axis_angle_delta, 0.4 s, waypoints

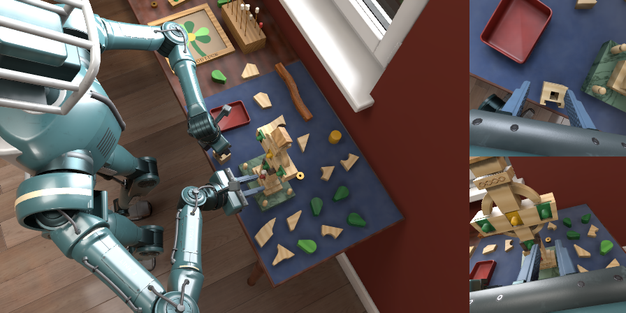R 486 -142 216, 86 28 -43, 31 -95 0, 26. L 416 57 65, 28 16 -95, 53 -85 1, 58. Base. Camera 317 -513 1284, 10 39 -91, 99 -14 5

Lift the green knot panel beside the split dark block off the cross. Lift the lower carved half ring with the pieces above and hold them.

right position: -0.1 5.1 -3.4; rotation: 0.32 -0.90 0.28 0.6
left position: -2.5 6.9 1.5; rotation: -0.54 0.41 -0.74 21.1
base: 0.0 0.0 0.0
